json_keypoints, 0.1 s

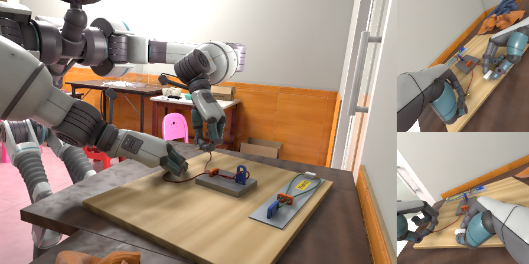R 732 -45 809, -1 83 -56, 100 1 0, 5, tips 24 39 154, 24 76 155, 9 54 93. L 721 80 820, 1 -1 -100, -98 22 -1, 0, tips 24 -49 133, 28 -66 135, 9 -56 79. Base. Camera 1256 -578 1078, -63 74 -24, 75 66 6
{"right": {"points": [733.6, -143.9, 877.2, 719.5, -45.1, 809.5, 744.9, -44.7, 809.5], "thumb": [24.1, 39.5, 153.9], "index": [23.7, 76.2, 155.1], "middle": [8.6, 54.4, 92.8]}, "left": {"points": [719.7, 80.6, 940.4, 711.5, 81.9, 820.2, 731.0, 77.6, 820.5], "thumb": [24.4, -49.1, 133.0], "index": [27.9, -65.8, 135.4], "middle": [8.8, -56.0, 79.2]}, "base": [0.0, 0.0, 0.000]}

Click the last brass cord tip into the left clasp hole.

{"right": {"points": [734.2, -144.0, 875.7, 722.8, -45.2, 807.7, 742.8, -45.0, 807.7], "thumb": [21.1, 45.3, 153.2], "index": [24.2, 70.1, 155.1], "middle": [8.6, 55.0, 92.7]}, "left": {"points": [717.0, 68.9, 930.2, 711.5, 69.2, 809.9, 731.5, 67.8, 810.7], "thumb": [28.3, -71.8, 118.1], "index": [32.6, -44.1, 119.3], "middle": [8.8, -55.6, 79.2]}}
